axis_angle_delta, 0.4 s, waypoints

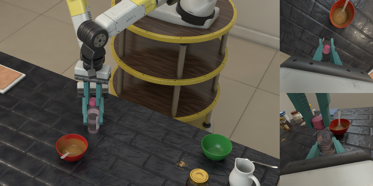R 789 52 57, 76 49 -42, 54 -84 -1, 44. L 783 47 143, -1 0 -100, 29 -96 0, 26. Camera 1821 698 1164, -71 -33 -62, -46 88 6

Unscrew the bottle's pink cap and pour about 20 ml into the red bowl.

right position: 0.0 0.0 0.0; rotation: -0.30 -0.54 -0.78 0.3; gripper: 3.4
left position: 0.0 0.0 0.0; rotation: -0.01 -0.01 1.00 30.5; gripper: 0.0
